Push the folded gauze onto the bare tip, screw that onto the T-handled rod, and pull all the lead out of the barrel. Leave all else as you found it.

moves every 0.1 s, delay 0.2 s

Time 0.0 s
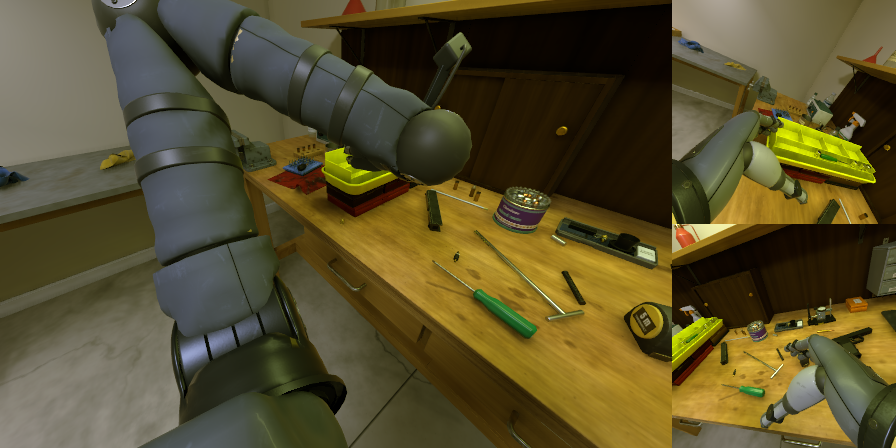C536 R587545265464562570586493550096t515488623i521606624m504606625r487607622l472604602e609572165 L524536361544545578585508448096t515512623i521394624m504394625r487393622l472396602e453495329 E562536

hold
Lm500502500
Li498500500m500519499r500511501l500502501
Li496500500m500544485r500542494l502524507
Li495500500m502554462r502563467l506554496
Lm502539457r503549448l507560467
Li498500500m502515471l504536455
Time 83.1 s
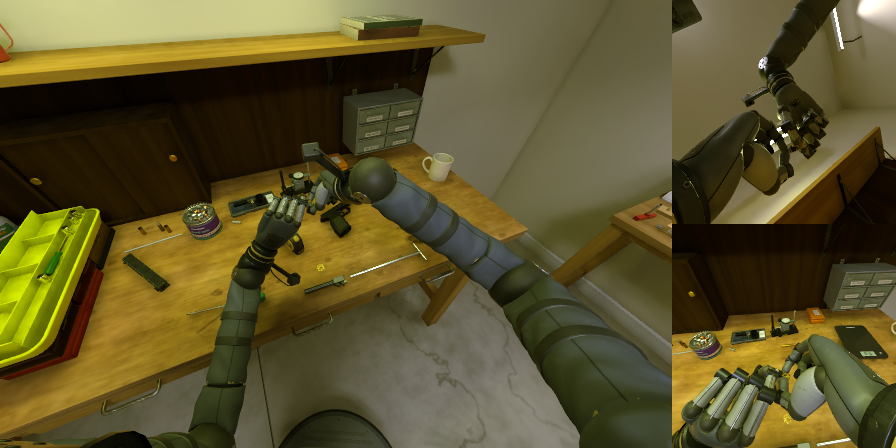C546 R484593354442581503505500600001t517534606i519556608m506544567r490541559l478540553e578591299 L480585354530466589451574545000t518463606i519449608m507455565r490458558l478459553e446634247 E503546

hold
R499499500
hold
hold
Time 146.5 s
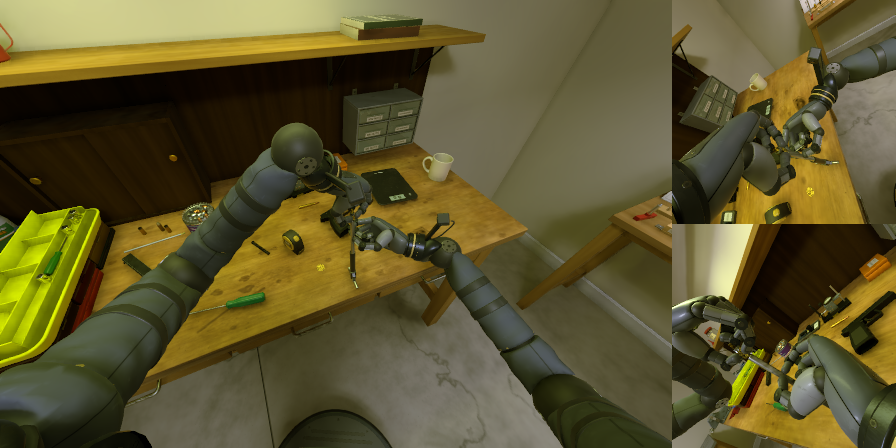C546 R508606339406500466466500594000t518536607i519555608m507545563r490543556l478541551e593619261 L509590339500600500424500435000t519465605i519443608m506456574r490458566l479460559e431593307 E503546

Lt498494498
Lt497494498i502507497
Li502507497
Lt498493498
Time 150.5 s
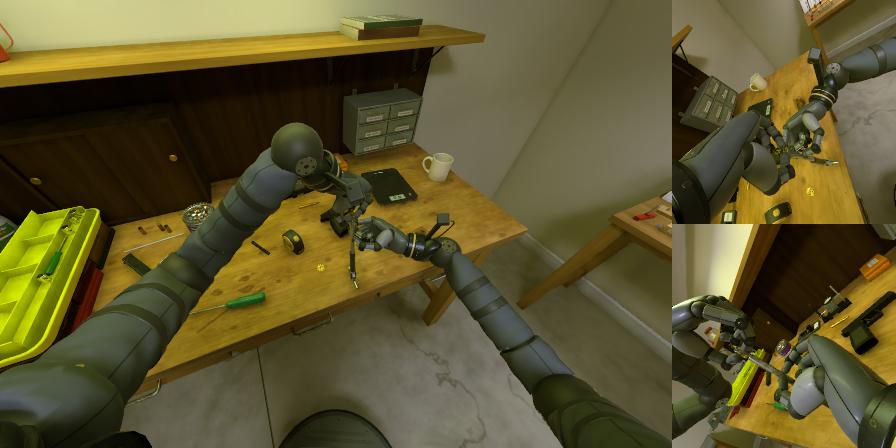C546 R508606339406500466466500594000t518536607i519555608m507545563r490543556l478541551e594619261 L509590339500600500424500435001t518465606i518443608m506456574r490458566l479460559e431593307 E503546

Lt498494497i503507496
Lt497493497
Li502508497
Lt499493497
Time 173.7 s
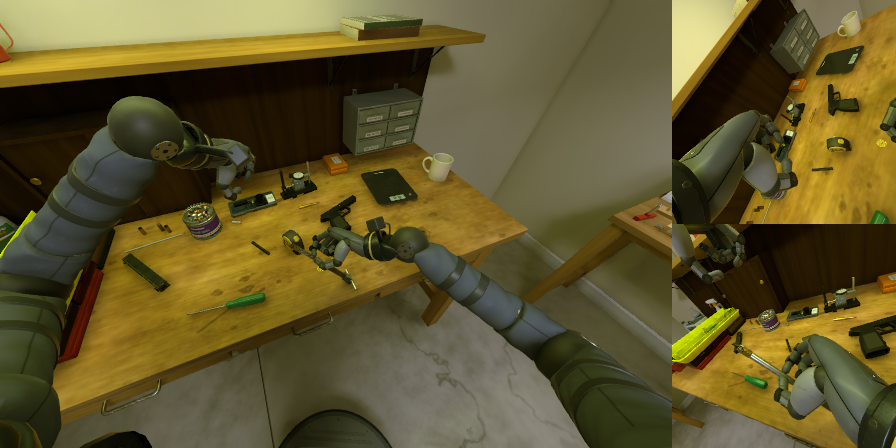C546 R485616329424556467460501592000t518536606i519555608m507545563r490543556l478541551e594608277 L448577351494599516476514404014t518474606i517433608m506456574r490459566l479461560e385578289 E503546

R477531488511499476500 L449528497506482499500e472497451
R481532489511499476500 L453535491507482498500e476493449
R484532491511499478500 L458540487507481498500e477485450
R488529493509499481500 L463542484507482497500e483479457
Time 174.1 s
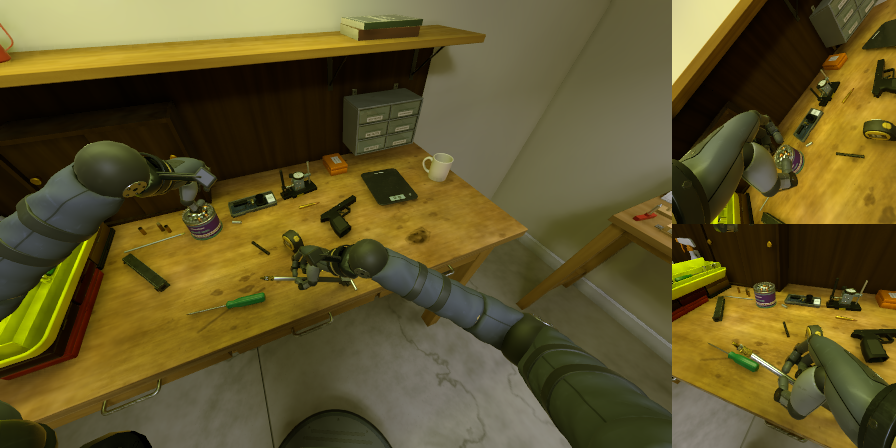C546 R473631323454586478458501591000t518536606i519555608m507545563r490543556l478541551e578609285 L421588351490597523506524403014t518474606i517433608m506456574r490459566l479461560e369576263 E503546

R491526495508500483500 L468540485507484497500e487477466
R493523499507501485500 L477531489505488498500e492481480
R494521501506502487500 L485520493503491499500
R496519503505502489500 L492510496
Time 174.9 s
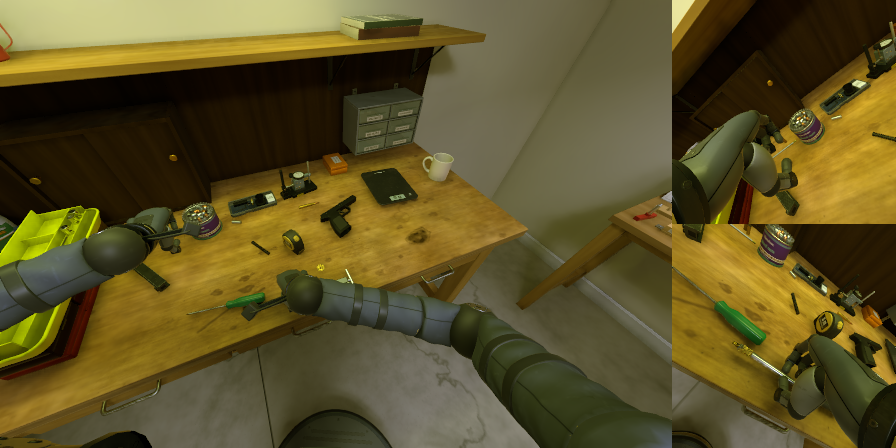C546 R468651322494600497460500592000t518536606i519555608m507545563r490543556l478541551e561610288 L403609344487594531536534413014t518474606i517433608m506456574r490459566l479461560e363565248 E503546

R515502507
R518501507500500499500
R517501507
R513501505
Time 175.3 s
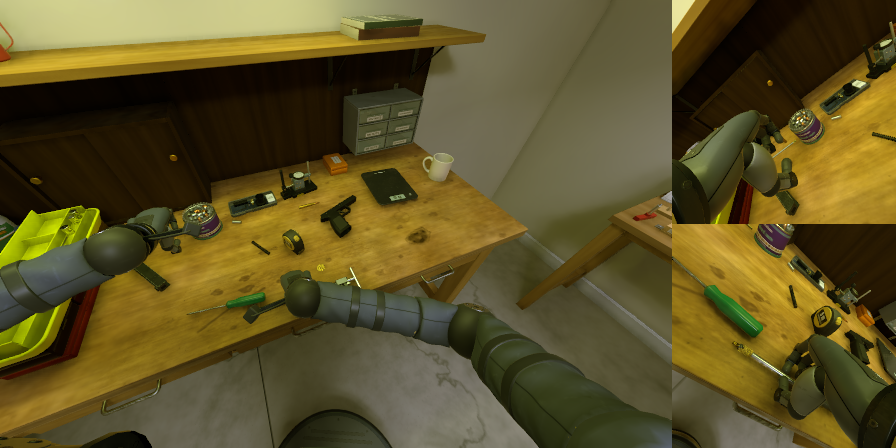C546 R473653325500600500462500593000t518536606i519555607m507545563r490543556l478541551e564610288 L403609345487594531536534413014t518474606i517433608m506456574r490459566l479461560e363566248 E503546

R508501504
R504501502
hold
hold
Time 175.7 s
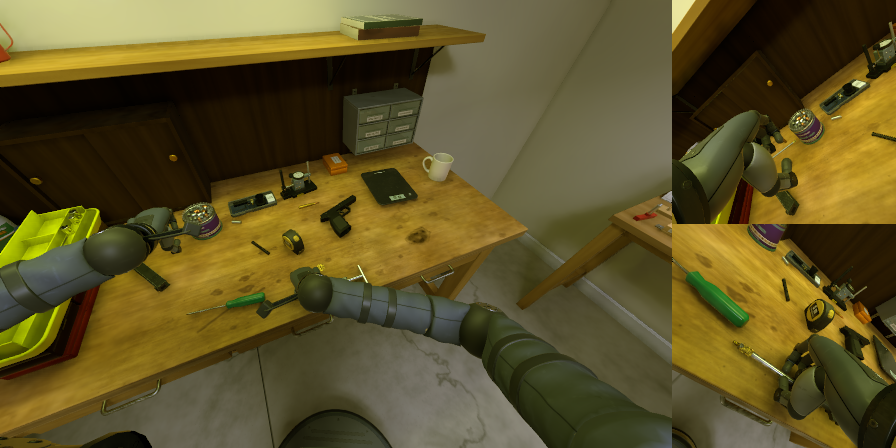C546 R478653327500600500462500592000t518536606i519555607m507545563r490543556l478541551e567610288 L403609344487594531536534413014t518474606i517433608m506456574r490459566l479461560e363566248 E503546

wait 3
R501502500t500503499i501496498
Rt500500501i500499500
Rt500498500i500502500
Rt500497500i500503500
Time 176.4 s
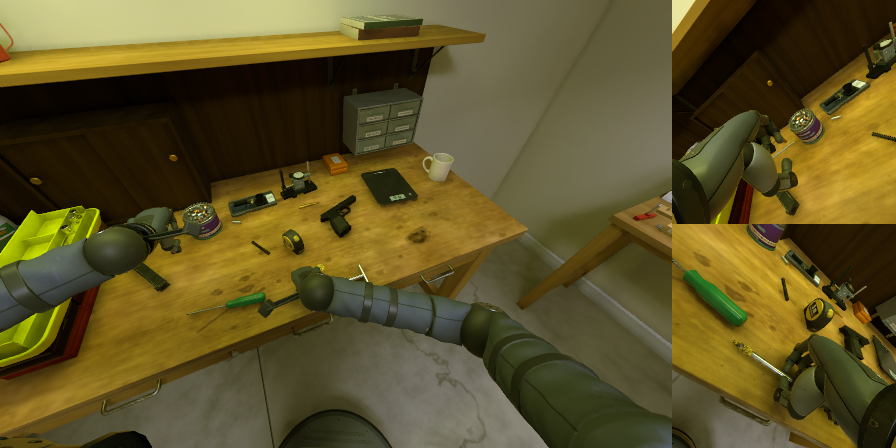C546 R478653327500600500462500592000t518536606i519555607m507545563r490543556l478541551e567610288 L403609345487594531536534413014t518474606i517433608m506456574r490459566l479461560e363566248 E503546

Rt500496501i499504500
Rt500492501i499509500m500499503r500499502l500499502
Rt499493501i498510500m500499507r501497503l500499504
Rt499494501i499507500m500498507r500498506l500499503
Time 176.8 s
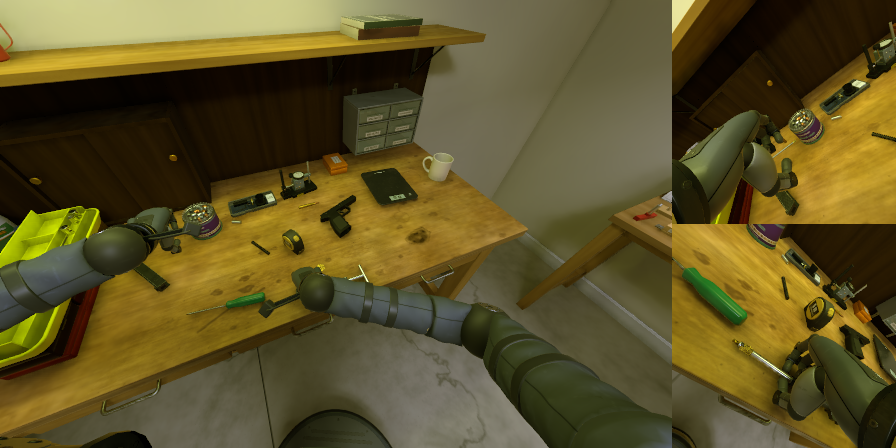C546 R478654327500600500462500593007t518531607i518561607m507545563r490543556l478541552e567610288 L403609344487594531536534413014t518474606i517433608m506456574r490459566l479461560e363566248 E503546

Rt499496499i500502500m499500506r500499504l501499505
Rm499500505
R500497500t500500499r500500502l501499504
R500493500t500502500r500500502l500500502e501496504
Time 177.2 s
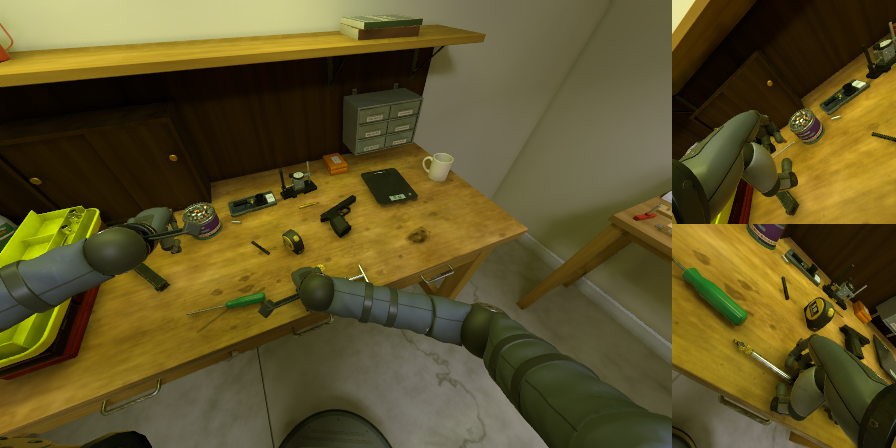C546 R478654327500600500462500592016t517524606i517567607m506543572r490540562l479539557e567610288 L403609344487594531536534413014t518474606i517433608m506456574r490459566l479461560e363566248 E503546

R505488501r500500502e505493505
R514484504t500502500r500500502
R527484509500500502500r500500502
R542488515499501504500
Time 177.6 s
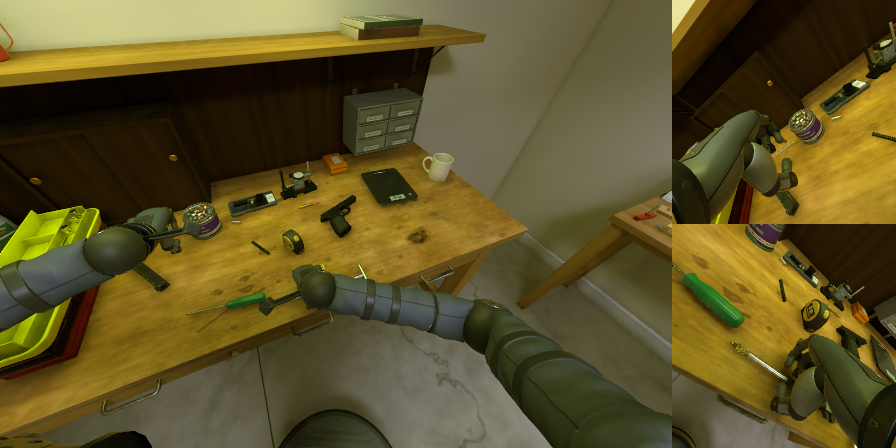C546 R481649328500600500462500592014t517526606i518567607m506543574r490540564l478539559e570608289 L403609344487594531536534413014t518474606i517433608m506456574r490459566l479461560e363566248 E503546

R553493518497502507500
R558498520495502512500e559488481
R554503519494502515500e555487477
R546508517495502513500e543489478
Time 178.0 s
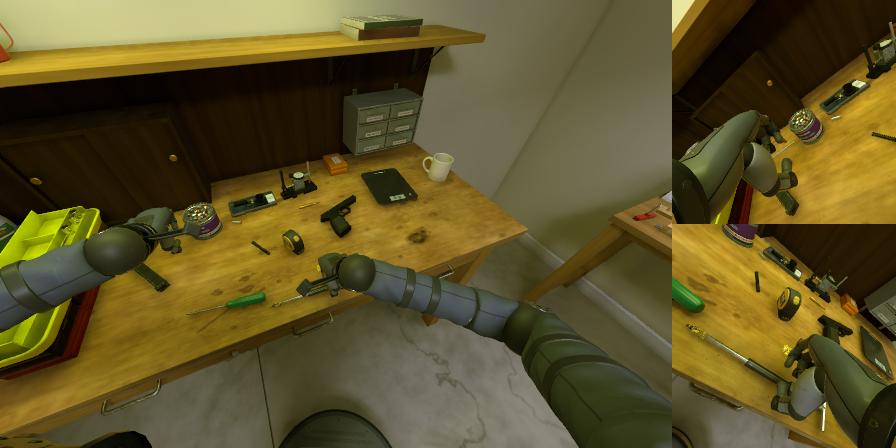C546 R501646335490599496464500593013t517527606i518567607m506543574r490540566l478539559e590604284 L403609344487594531536534413014t518474606i517433608m506456574r490459566l479461560e363566248 E503546

R534513513496502509500
R522516508
R514515505
R511511505500499500500
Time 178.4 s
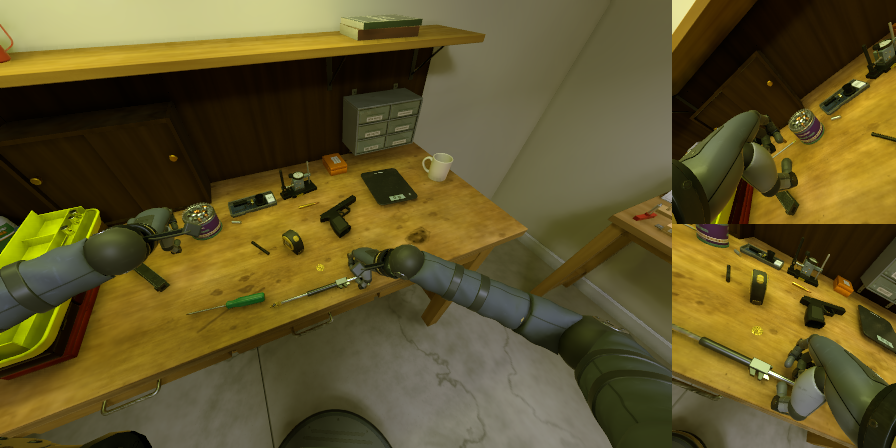C546 R515651340476597491466500594013t517527606i518567607m506543574r490540566l478539559e603601277 L403609344487594531536534413014t518474606i517433608m506456574r490459566l479461560e363566248 E503546

R513507507500497500500
R518504511500495500500
R523502515500492500500
R525501518500490500500
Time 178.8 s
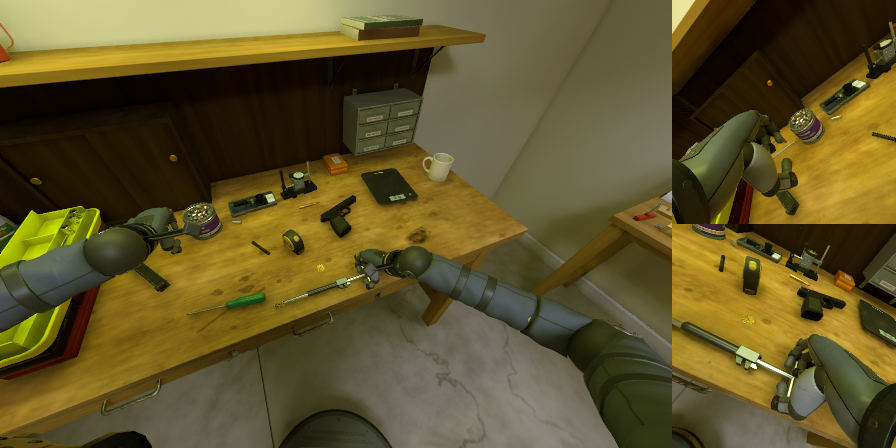C546 R521654343476597490462500593013t517527606i518567607m506543574r490540566l478539559e606599276 L403609345487594531536534413014t518474606i517433608m506456574r490459566l479461560e363566248 E503546

R525501518500489500500t500500501
R523501515500489500500
R518501510500491500500t499499501
R513501506501494500500
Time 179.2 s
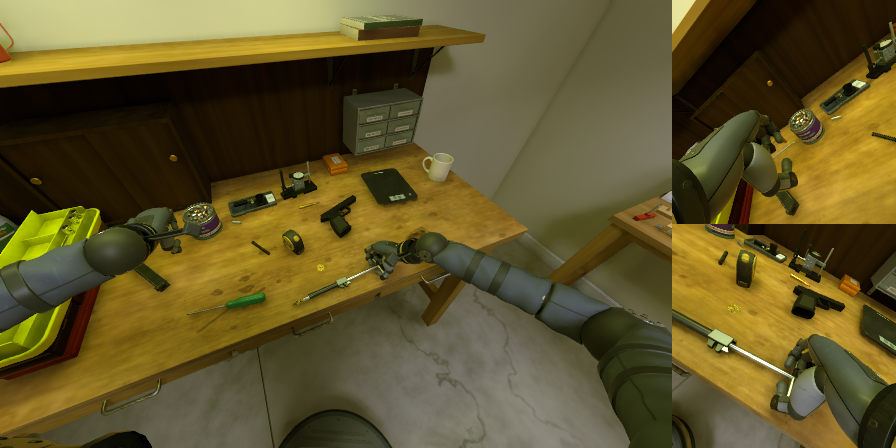C546 R531654350478597486449501586012t518528606i518567607m506543574r490540566l478539559e609593279 L403609344487594531536534413014t518474606i517433608m506456574r490459566l479461560e363566248 E503546

R507501503501496500500
Rt498499501
hold
hold
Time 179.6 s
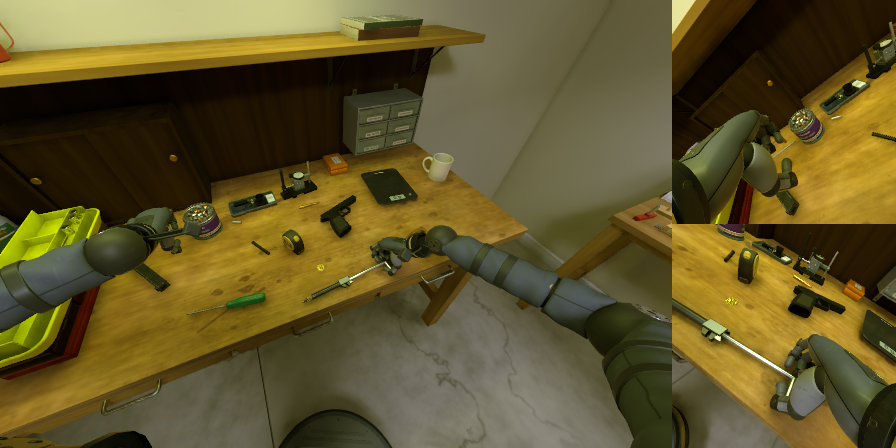C546 R535654352479597486443500582012t518528606i518567607m506543574r490540566l478539559e609591279 L403609345487594531536534413014t518474606i517433608m506456574r490459566l479461560e363566248 E503546

Rt498499500
Rt497498500
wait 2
Rt498499501
hold
L502500500t499502500i499498500
L509502499499501499500
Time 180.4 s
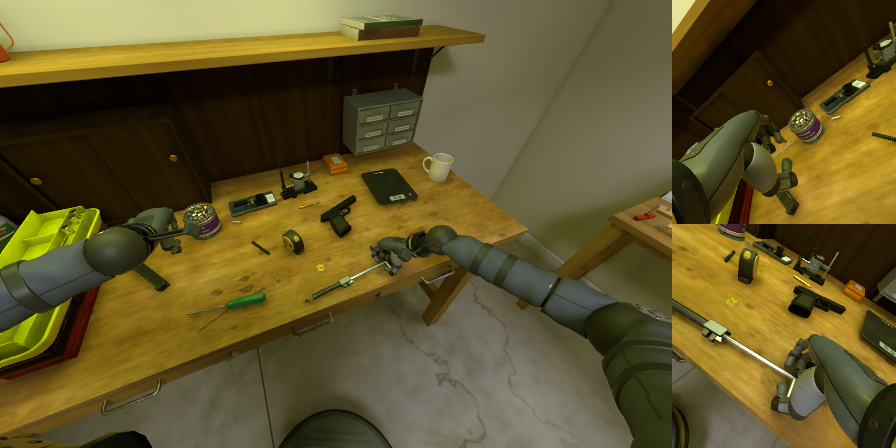C546 R535654352479597486443500582013t517527606i518567607m506543574r490540566l478539559e609591279 L403609345487594531536534413014t518474606i517433608m506456574r490459566l479461560e363566248 E503546

R501502500 L518505497498501498500i500498500
Rt499499501 L533509494497502496500
L546513492495504495500
L555515491494505494500
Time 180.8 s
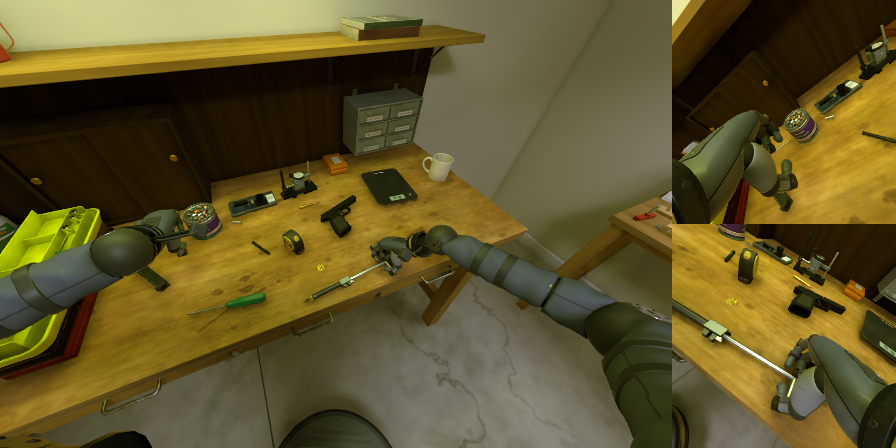C546 R535654352479597486443500582013t517527606i518567607m506543574r490540566l478539559e609591279 L409611343489595530535532412017t517476606i517430608m506456574r490459566l479461560e364570249 E503546

L559516491494505494500
L560516490494505494500
L560516490495505493500e534538525
L560517490495505493500e535533524
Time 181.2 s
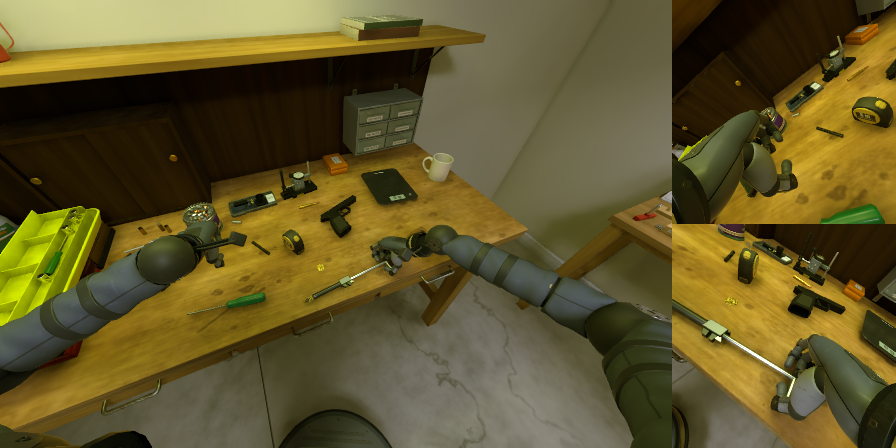C546 R535654352479597486443500582013t517527606i518567607m506543574r490540566l478539559e609591279 L435618338501598521531520407018t517476606i517430608m506456574r490459566l479461560e377595260 E503546

L559517490494505493500
L559517490494505493500
L559516490495505493500
R500502499 L558516491496505493500
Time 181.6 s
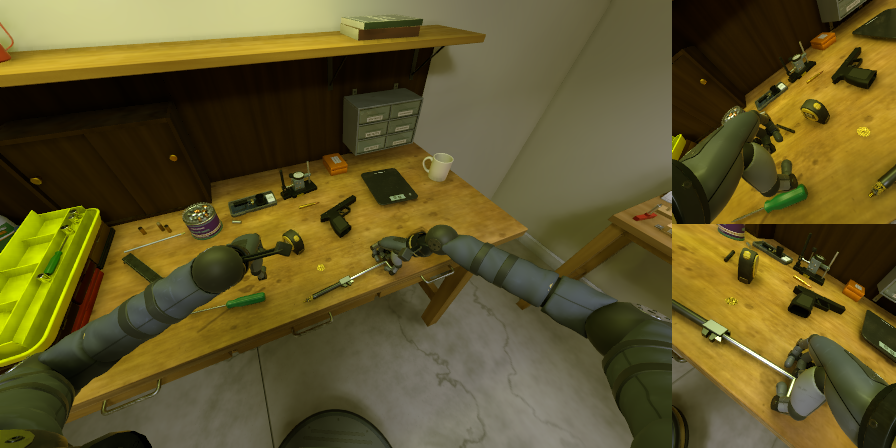C546 R535654352479597486443500582013t517527606i518567607m506543574r490540566l478539559e609591279 L461625333512598513525509404018t517476606i517430608m506456574r490459566l479461560e393609269 E503546

L557517493496504493500e540519511
L554517499496503494500e539515512
Rt499499501 L550517506498502496500e539512512
L546518513499501498500e538509512
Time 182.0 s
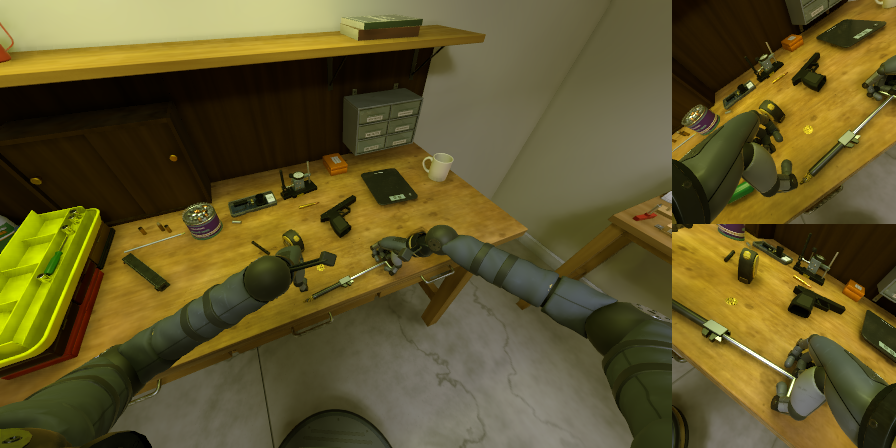C546 R535654352479597486443500582013t517527606i518567607m506543574r490540566l478539559e609591279 L483631330521598507521502402018t517476606i517430608m506456574r490459566l479461560e407616273 E503546

L542519518e537506512
L538519519e533504511
L534518517
L527518514
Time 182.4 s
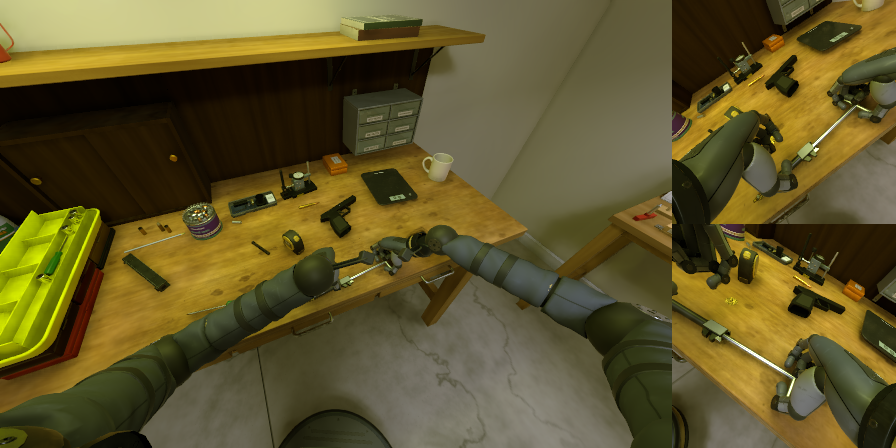C546 R535654352479597486443500582013t517527607i518567607m506543574r490540566l478539559e609591279 L504640337523597504519500402018t517476606i517430608m506456574r490459566l479461560e427621280 E503546

L521517511
L513513507
L507508504
L503504502
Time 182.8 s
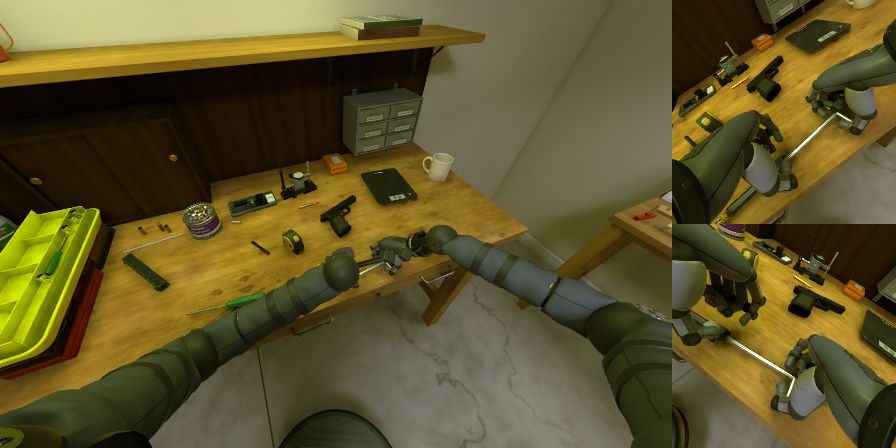C546 R535654352479597486443500582013t517527607i518567607m506543574r490540566l478539559e609591279 L513647341523597504519500402018t517476606i517430608m506456574r490459566l479461560e436621281 E503546

hold
hold
hold
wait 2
Rt499498500
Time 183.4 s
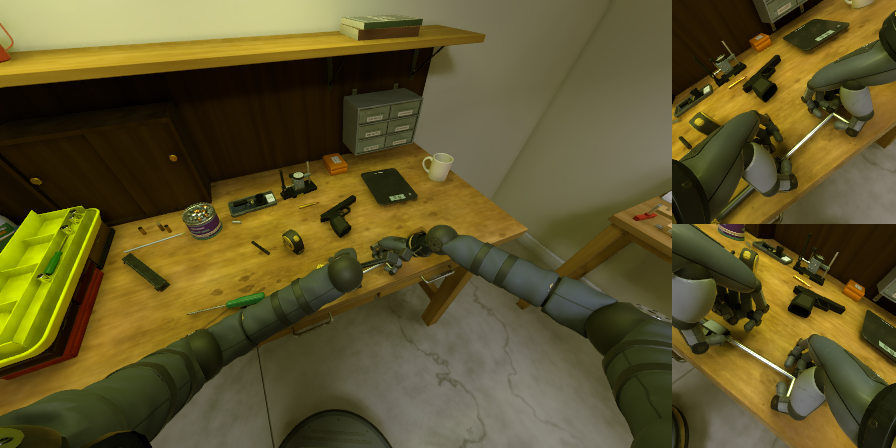C546 R535654352479597486443500582013t517527606i518567607m506543574r490540566l478539559e609591279 L514648342524597505519500402018t517476606i517430608m506456574r490459566l479461560e436621281 E503546

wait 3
Rt499503501i500496501 L499503500500501500500t501495500i501505500
Rt500504501 L499507500
Ri500495500 L499511500i500505500
Rt500503500i501494500 L499512500i500505500
Rt500503500 L499509501t500499500i500505500
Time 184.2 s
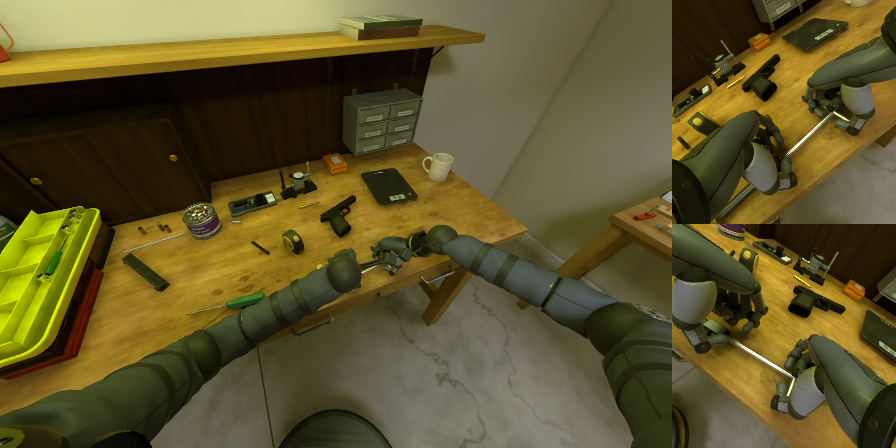C546 R535654352479597486443500582009t518529607i518564608m506543574r490540566l478539559e609591279 L514650342524597505519500402011t518472606i518434608m506456574r490459566l479461560e435622281 E503546

Ri500500499 L500505501t500498500i501505500
Rt499501499i500497498 L500502500t500497500i501505500
R500502499499499500500t500507496i502490495m500500498r500500498l501500498 Lt499496500i500505500
R501502500499498500500t501513493i503485492m500500497r500500497 Lt499496500i500505500
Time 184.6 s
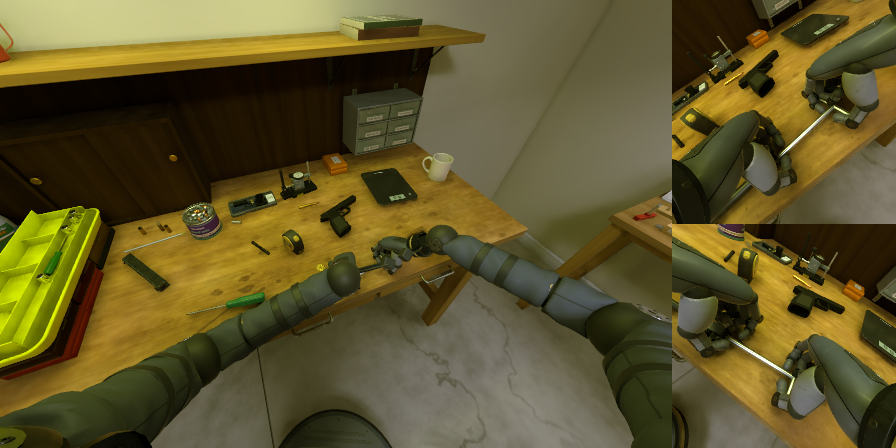C546 R535654352479597486443500582006t518531606i518561608m506543574r490540566l478539559e609591279 L514653342524597505519500402006t518469606i518440608m506456574r490459566l479461560e435622280 E503546

R503501502500497500500t501514493i503485491m500500497r500500497l501500497 Lt499496500i500505500
R507501503500496500500t500512494i502486492m500500497r500500497 L499502500t500501499
R510500504500495500500t499512494m501500497r500500497l500500498 L499503500t500495497i501506496m500500499r500500499l500500499
R513500506500495500500t499512494i503485492m501500497r500500497l500500498 L498504500t500488493i503512491m500500497r500500497l500500497
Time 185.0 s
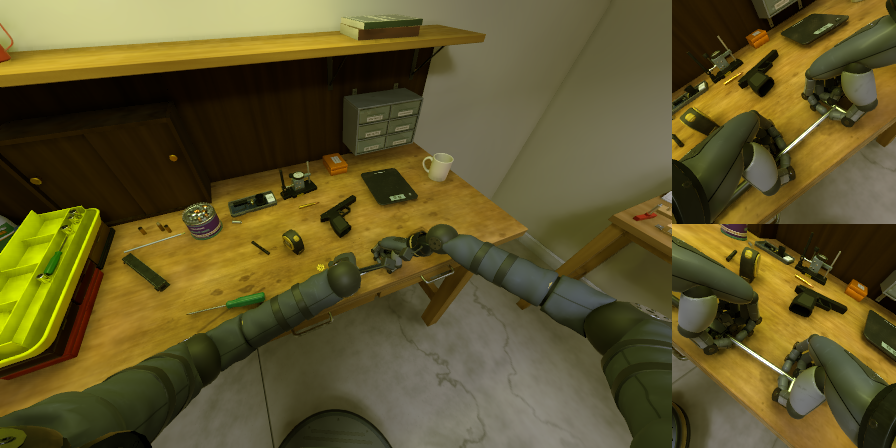C546 R536654352479597484441500581000t520536604i519556606m506543571r490540563l479540557e609591280 L514653342524597505519500402001t518467607i518444609m506456574r490459566l479461560e436622280 E503546

R516501507t498513493i503484491m500500497r500500497l500501498 L497505500t499483491i503515489m500500497l501500497
R521501509500500500500m500500497r500501497l500501498e504495499 Li503514490m500500497r500500497
R527502511500503500500 L494504500t497485492i503516490m500500497r500500497l501499497
R532502513501506500500t495513491m500501497r500501498l500501498 L492504500t497486492m500500497
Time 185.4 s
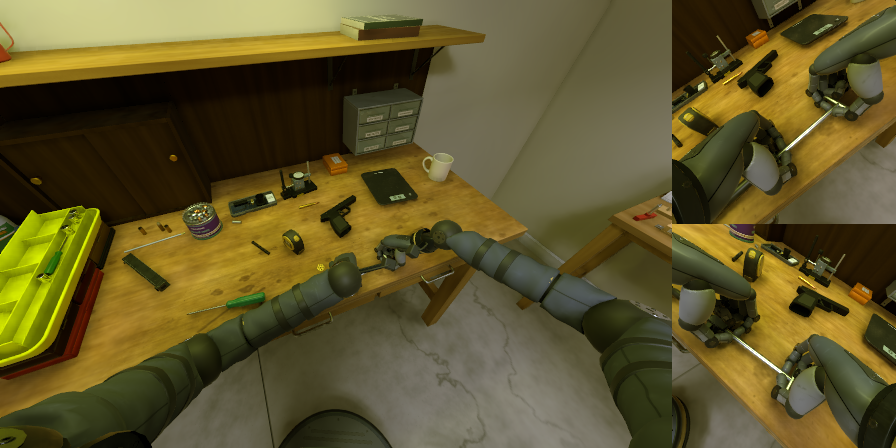C546 R539654354480596483437500577000t524537605i519555608m506543567r490540559l479540554e609590280 L515653342524597505519500402000t522463605i519446607m506456571r490459563l479461557e436622280 E503546

R535502514501507499500 L490504500m500500497r499500497l500500498
R538502515501508499500 L489504499t493487491m500500497r499500497l500500498
R541502517500509499500t493513491m500501499r499501499l500501499 L487505499
R543502517500509500500 L485505498i503517488m500500497r500499498l500499498
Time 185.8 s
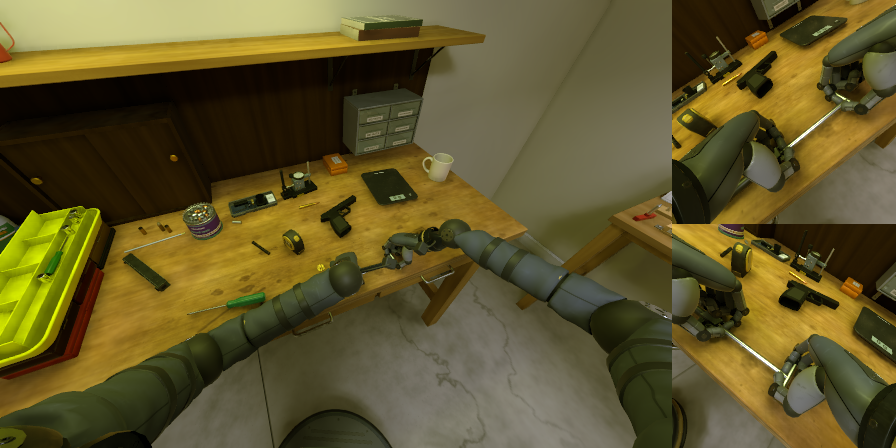C546 R545654356479596484441500581000t527538606i519554608m506544563r490541557l478541552e611590279 L515653343525597505518501402000t528461606i519445608m506456567r490459560l479460554e437622280 E503546

R543502517501509500500 L484505498
R542502517501509499500
R541502516500509499500 Lm500499499r500499499l500499499
R536502513500508500500 L486505498
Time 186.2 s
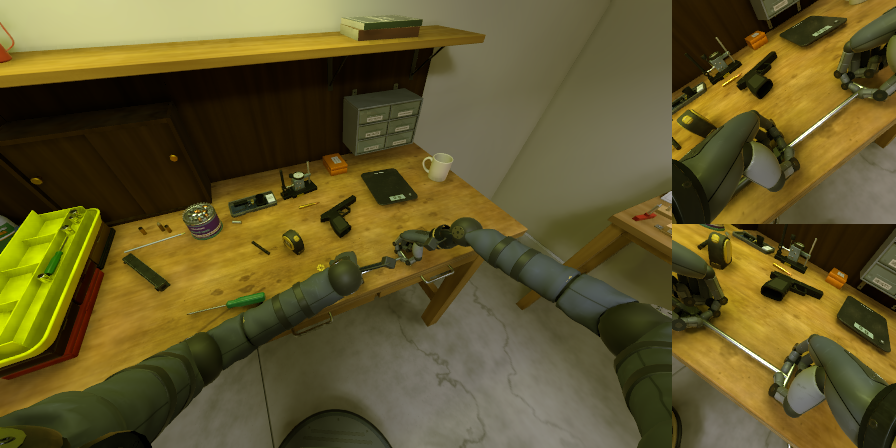C546 R554654360477596486448500586000t526537606i519554608m506545563r490542556l478542551e613589278 L515653343524597505518500402000t528461606i519445609m506456563r490459557l478459552e436622280 E503546

R531502511500507500500
R527502509500506499500 Lr500499499
hold
hold
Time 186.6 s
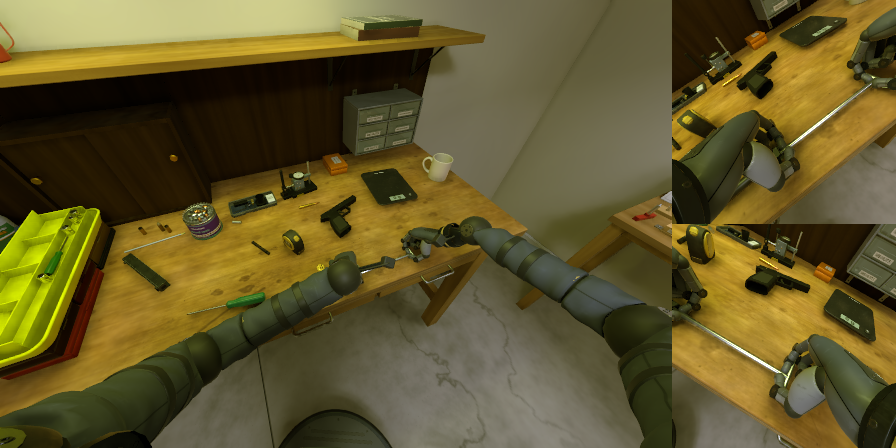C546 R560654362476596487453500588000t525537606i520554608m506545563r490542556l478542551e613589277 L515653343524597505518500402000t528461606i519445609m506455563r490458556l478458551e436622280 E503546

R524502509
R527502510
R530502511
R531502511
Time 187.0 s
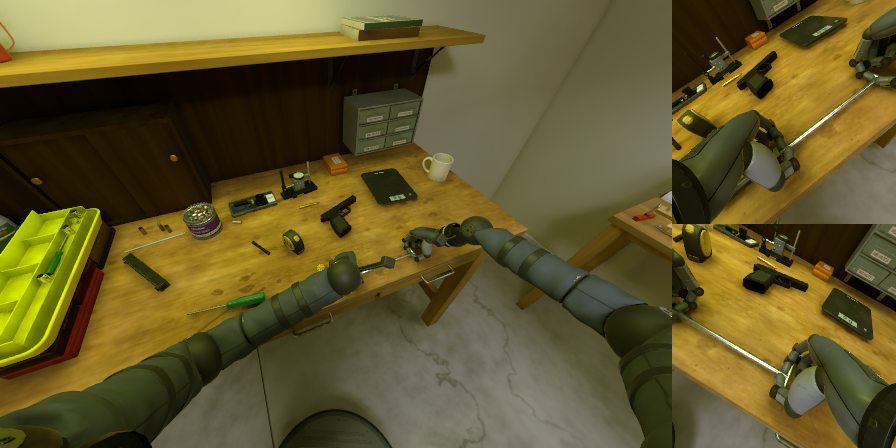C546 R560654363476596487453500588000t525536606i520554608m506545563r490542556l478542551e613589277 L515653343524597505518500402000t528461606i519445609m506455563r490457556l478458551e436622280 E503546

R529502510
R528502510
L489505498
hold
